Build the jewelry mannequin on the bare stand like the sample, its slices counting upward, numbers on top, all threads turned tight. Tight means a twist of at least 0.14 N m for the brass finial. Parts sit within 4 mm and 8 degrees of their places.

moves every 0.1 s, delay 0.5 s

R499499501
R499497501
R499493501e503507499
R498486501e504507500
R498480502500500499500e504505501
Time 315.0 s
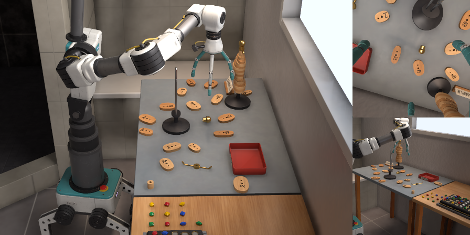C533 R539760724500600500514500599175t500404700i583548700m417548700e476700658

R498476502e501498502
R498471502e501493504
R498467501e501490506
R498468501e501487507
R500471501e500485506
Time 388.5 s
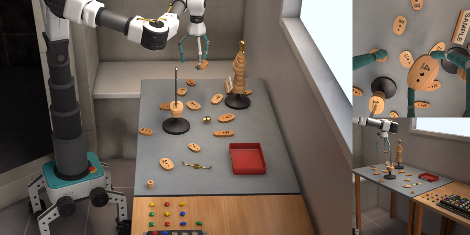C533 R523763777501600501596500473094t500440699i545523700m456525699e477694693

R476470447500491501500
R478476454500493501500
R482485466
R487492478499497500500
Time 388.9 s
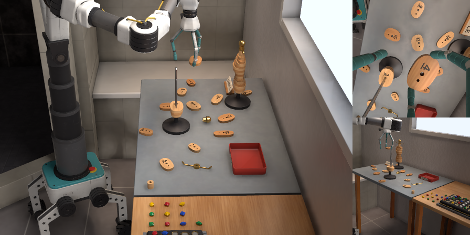C533 R516751760500600501599500486094t500440699i545523700m456525699e470688680

R492497489
hold
R498499500500500501500
hold
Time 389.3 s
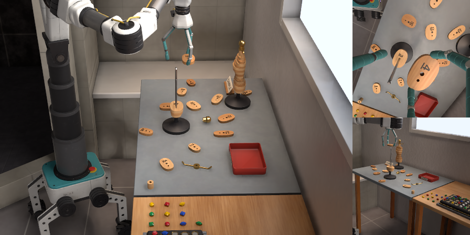C533 R507741740500600501600500498094t500440699i545523700m456525699e457682664

hold
R495499497
R490499493
R483501487500501499500
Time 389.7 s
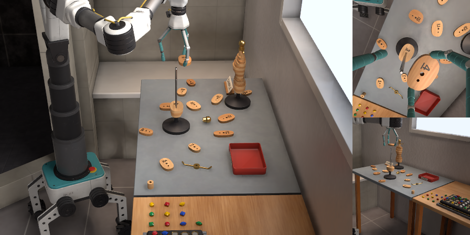C533 R504739734500600501600500501094t500440699i545523700m456525699e452680660

R477502482500502499500
R478502483
R482500487
R490500494
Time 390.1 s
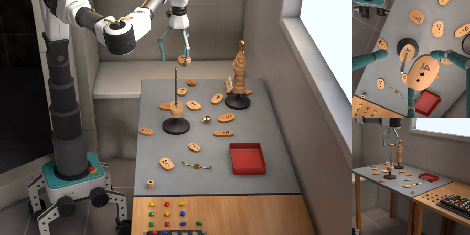C533 R504739734499600501600501500095t500440699i545523700m456525699e451680659

hold
hold
hold
hold
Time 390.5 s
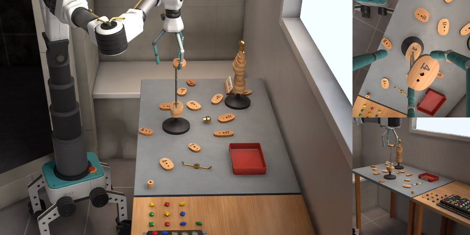C533 R498740729500600501600500499095t500440699i545523700m456525699e444678654

R498499500
R498501500
R498504500
R498505501
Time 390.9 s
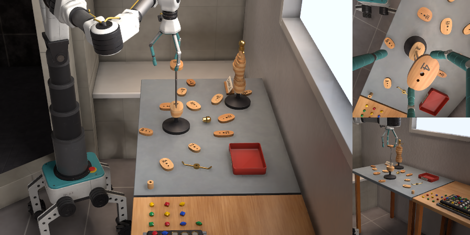C533 R496740727500600501600501499095t500440699i545523700m456525699e442677653

R498505501
R499504501
R498505501
R498505501501501500500
R498504501
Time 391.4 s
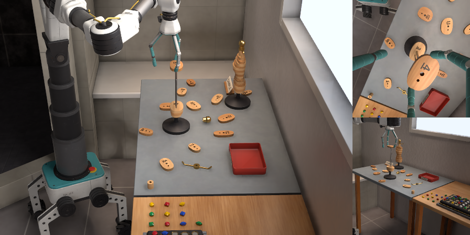C533 R495742727499600501600501499095t500440699i545523700m456525699e442677653

hold
hold
hold
hold
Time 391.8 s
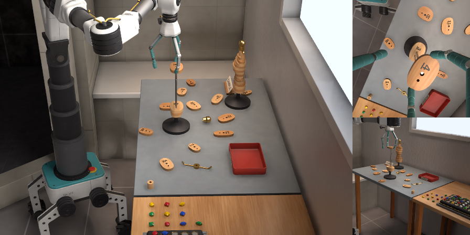C533 R496744727499600501600501499095t500440699i545523700m456525699e442678653

hold
R498504500
R499510500
R499519501
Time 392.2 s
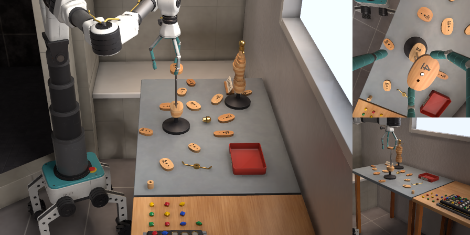C533 R496745727499600502600501498095t500440699i545523700m456525699e441677652

R499524501
R498528501
R498529501500499498500
R497534501499500493500
R496539500499500488500
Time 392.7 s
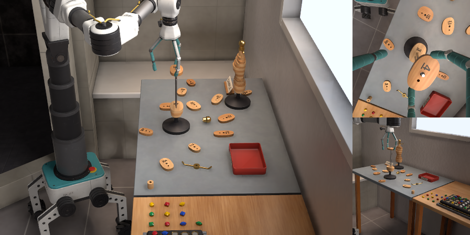C533 R496747727499600502600501498095t500440699i545523700m456526699e441678652

R494543500500500485500
R494544501500500484500
R495545501501500488500
R497544501501500493500
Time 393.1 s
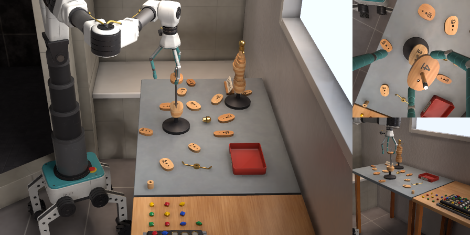C533 R496757727500600502600500498095t500440699i545523700m456526699e441679652

R498540501
R498534501500500498500
R498524501
R499515500
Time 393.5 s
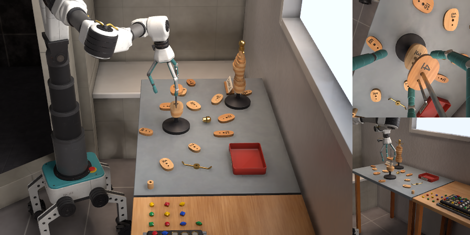C533 R495773727517599501599483498095t500440699i545523700m456526699e437680650

R499506501
hold
hold
hold
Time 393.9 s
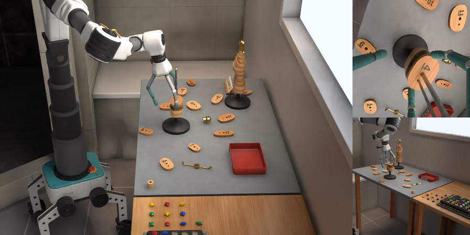C533 R495787727521598501598479498095t500440699i545523700m456526699e439683651

hold
hold
R499499501
hold
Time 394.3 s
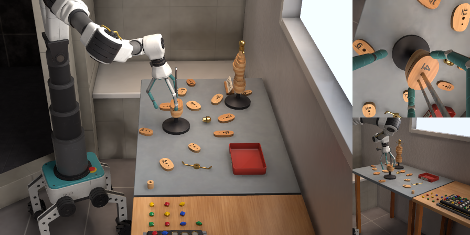C533 R495790727522598501598478498095t500440699i545523700m456526699e439684651

hold
Ri498500500m502499500
R498499501i500500501m500500501
Rt500499500i501501500m500501500
R497499501t500498500m500501500
R497499501t500497500i501501499m499501499
R496498501t500496500i502501500m498501500
R492497500t500498500i502502500m498502500
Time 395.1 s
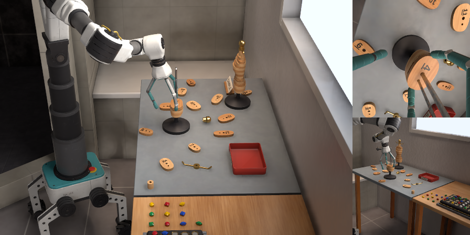C533 R496790727522598501598478498097t500440699i546524700m454526700e439684652

R485494498t500501500i502502500m498502500
R475491492499498501500t500503500i504504500m495503500
R466489483499496502500t500503500i504504500
R465490468499494503500e462470481
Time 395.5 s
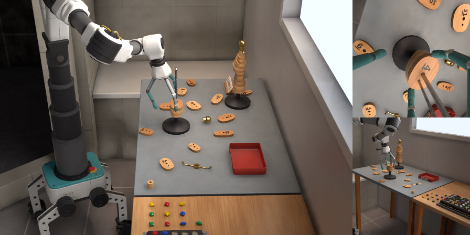C533 R495790727522598501598478498100t500437699i547524700m453527699e439684652

R469492453498492504500
R478495440498490505500i500501500
R486499432498488506500
R494503428498487506500
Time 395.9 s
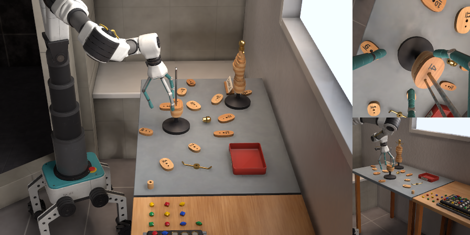C533 R490788725521598501598479499106t500438699i551528700m449530700e437682650

R500506427498487506500
R505510428498487506500e483484498
R510514429498487506500e495494500
R515520432498487506500e507504501
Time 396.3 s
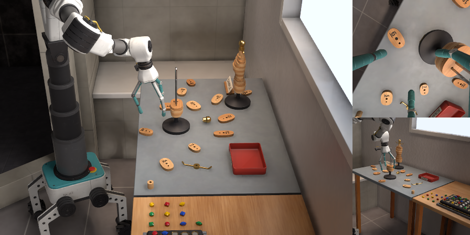C533 R479786708516599501598484510108t500439699i552530700m448530700e423671644

R518526435498488505500e516511502
R518530445499490504500
R515532457499492504500
R510527473499494503500
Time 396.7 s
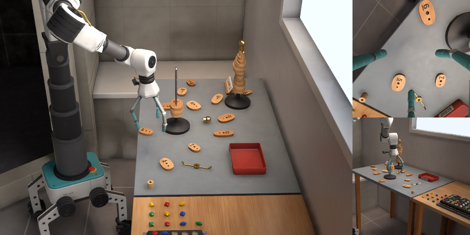C533 R480790679508600501596493527108t500439699i552530700m448530700e411660642

R505521486499496501500
R501511495499498500500
hold
hold
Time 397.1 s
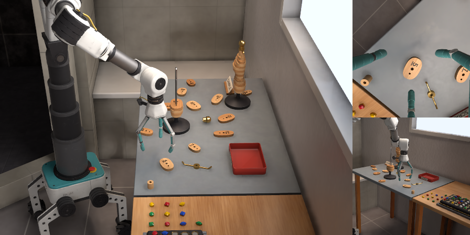C533 R485800659501600501592498539108t500439699i552530700m448530700e417664643

hold
R499504501t500503500i498499500m502499500
R499510500t500505500i496498500m504497500
R500518500500499500500t500505500
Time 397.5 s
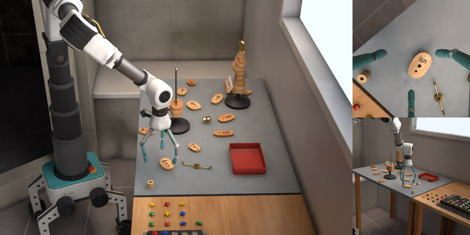C533 R487806655500600500590500543108t500439699i552530700m448530700e421668644

R500523500t500505500i494497500m506496500
R500522500t500515499i482489498m518490498
R499518500t500499500i500500499m500501500
Rt500495500i506503500
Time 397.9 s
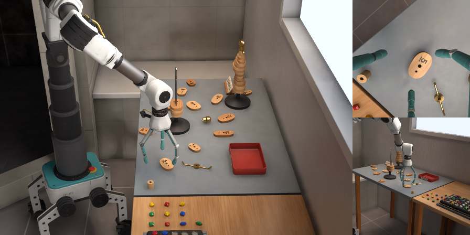C533 R487807655500600500590500543106t500441699i551530700m449530700e421668644

R498505501i510507502m489507501
Ri508506502m496502500
Ri502502501m499500500
Ri499500500
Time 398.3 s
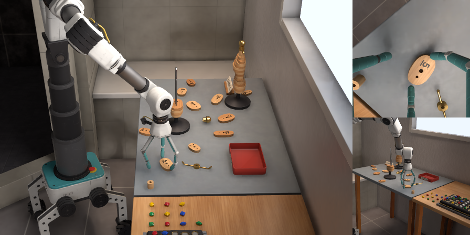C533 R487815654500600501590500543078t500453699i539522698m461522699e426672645

R498498501i498499500
hold
hold
hold
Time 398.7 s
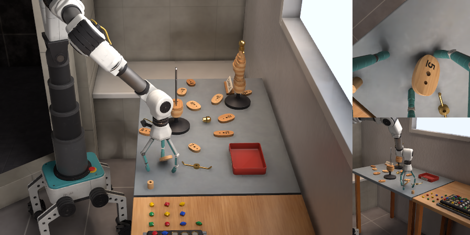C533 R487817654500600501590500544100t500445699i550529700m451528700e426673645

Ri488493500m512493500
hold
hold
Ri492496499m508496499
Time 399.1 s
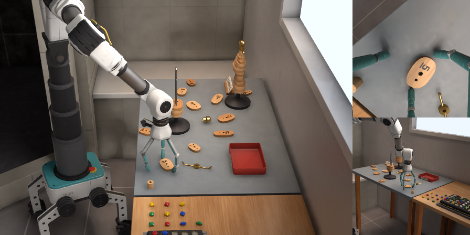C533 R487817654500600500590500544099t500445699i549528700m451528700e427673645

Ri488496498m513496499
Ri484495497m517495498
Ri480496497m520496498
Ri477497497m523496497
Ri475499497m525498497
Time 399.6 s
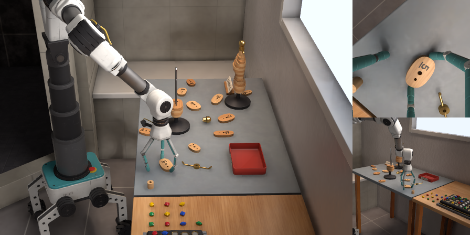C533 R487816654500600500590500543087t500445699i542522700m458522700e426673645

hold
hold
R498493502
R498486504
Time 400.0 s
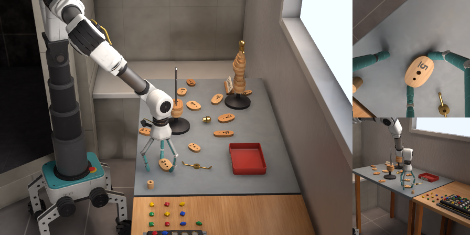C533 R487816654500600500590500543084t500445699i540520699m459521700e426673645

R498473508
R497462514
R496450521
R495442527500502500500e474481494
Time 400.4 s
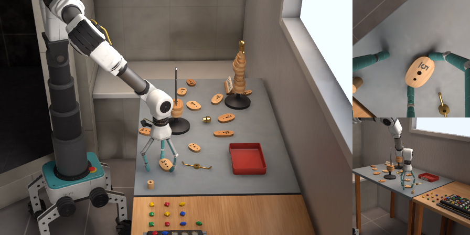C533 R487816654500600500590500543085t500445699i540522700m459522700e426673645

R495437531500504500500
R496436533500506500500
R497436534500507500500
R498437536500508501500
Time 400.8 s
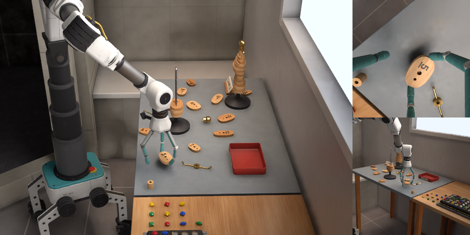C533 R487807657500600500590500543085t500445699i540522700m459522700e423669644

R499438537500509501500
R500439538500510500500
R502441540500510500500e498502499
R505442541500510500500e507508500
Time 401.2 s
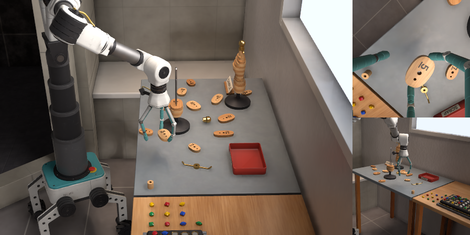C533 R486783669501600500593499538085t500445699i540522700m459522700e412660642

R508444544500509501500e516514500
R510447547500509501500
R513452551500509500500
R515459554500509500500
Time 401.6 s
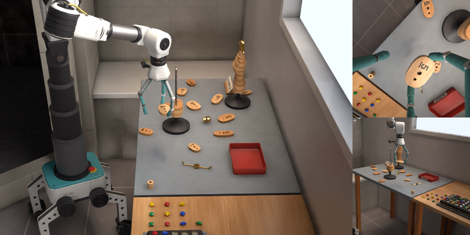C533 R486764681501600499596499528085t500445699i540522700m459522700e409658642

R516472555501508500500
R516485555501507500500
R513500551500506500500
R509509546500505500500
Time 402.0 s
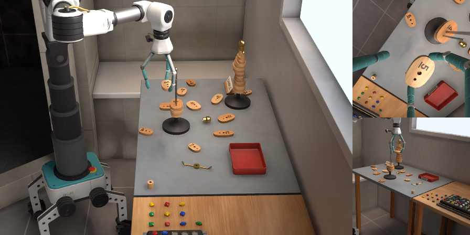C533 R489745696501600499599500517085t500445699i540522700m459522700e413662642

R504512535
R501510524500502500500
R499505512
hold
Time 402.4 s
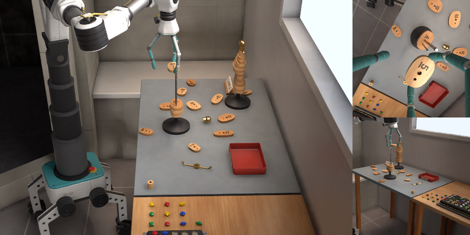C533 R495736715501600499600499507085t500445699i540522700m459522700e431671647

hold
hold
R498500501
R498501500
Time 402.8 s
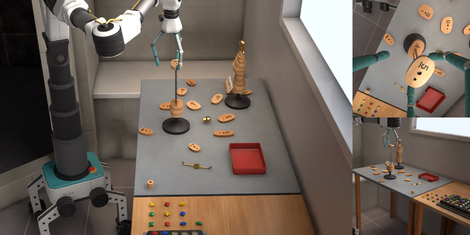C533 R497740726500600499600500503085t500445699i540522700m460522700e443679653

R498503500
R498503500
R498504501
R498504501
R499504501
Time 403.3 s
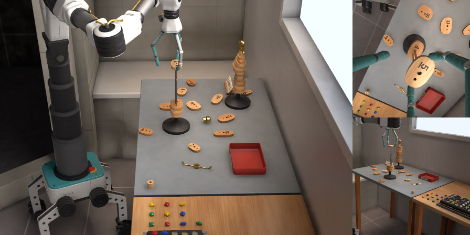C533 R497741727500600499600500503085t500445699i540522700m460522700e444680654

R499504501
R498504501
R498505501
hold
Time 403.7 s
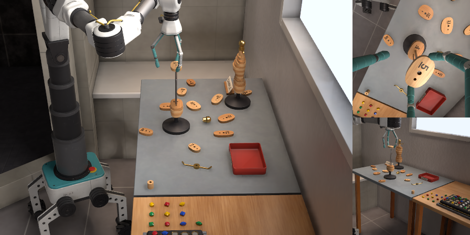C533 R497742727500600499600500503085t500445699i540522700m460522700e444680654

hold
hold
hold
R498504501
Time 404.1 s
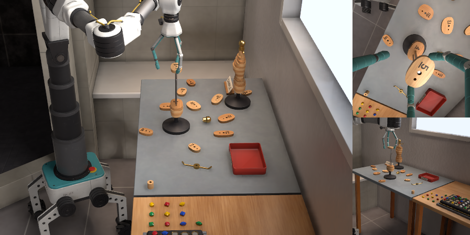C533 R497744727500600499600500503085t500445699i540522700m460522700e443680654

R498510501
R498518501501499500500
R499523500
R499526500
R499528501500500498500
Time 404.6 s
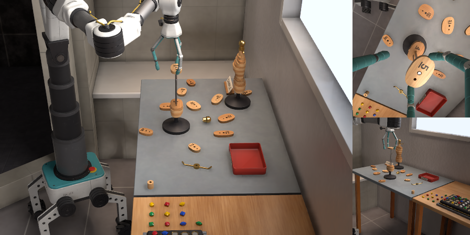C533 R497745727500600499600500503085t500445699i540522700m460522700e443680654

R497532501500500494500
R496536501500500489500
R494539500500500484500
R494540500501500483500
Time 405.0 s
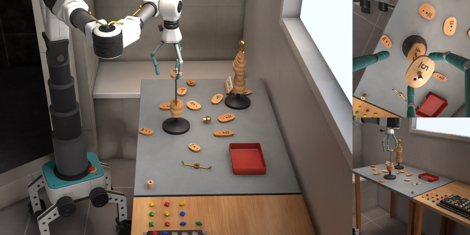C533 R497752727500600500600500504085t500445699i540522700m459522700e443681653

R494541501501500485500
R496541501501500489500
R497538502501500493500
R498533501
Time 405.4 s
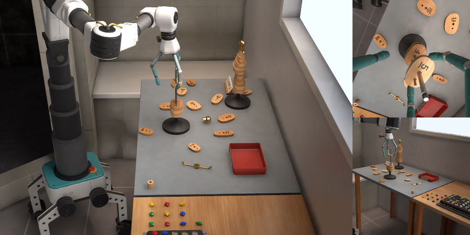C533 R497766727511599499599489504085t500445699i540522700m460522700e440681651

R499523501
R499514500
R499506501
hold
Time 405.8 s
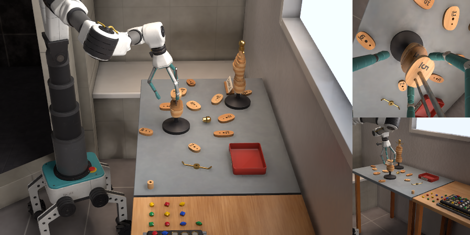C533 R497779727524597500597476504085t500445699i540522700m460522700e437681650

hold
hold
Ri498499500m502499500
R497499501i500500501m500500501
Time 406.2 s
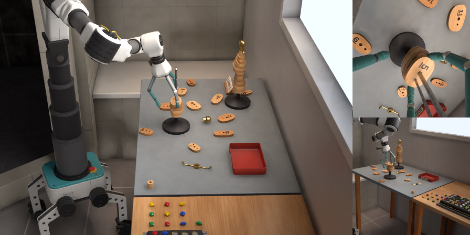C533 R497787727526597501596474504085t500445699i540522700m460522700e438684651

Rt500499500i500501500m499501500
R497499500t500498500i500501500
R497499500t500497500i501501499m499501499
R496498500t500496500i502501500m498501500
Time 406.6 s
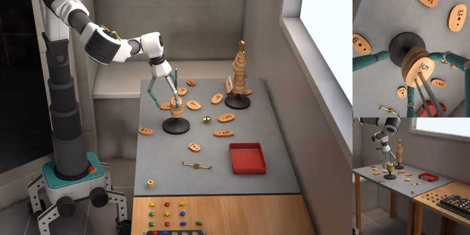C533 R497787727526597501596474503086t500445699i541522700m459522700e438684651

R491497500i503502500m497502500
R485496499499498500500t500501500i503502500m497502500
R476497495497490502500t500503500i505503500m496503500
R468500490495481505500t500503500
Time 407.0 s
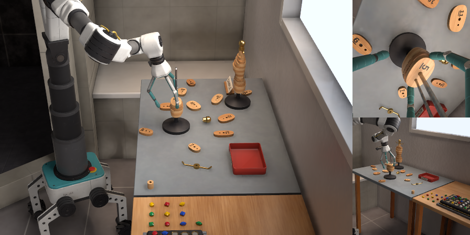C533 R497787727526597501596474504089t500443699i542523700m457523700e438684651

R466506484494472507500t500502500
R467511481493467508500m499501499
R469515479493464509500i500501499
R471516479494463509500
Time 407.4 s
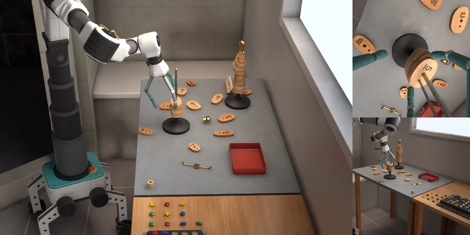C533 R493787726526597501596474505096t500441699i545525700m454525700e437683650

R473518480495463509500i500501500e491490496
R474521481496463509500
R477525483497466508500
R481527486498470507500
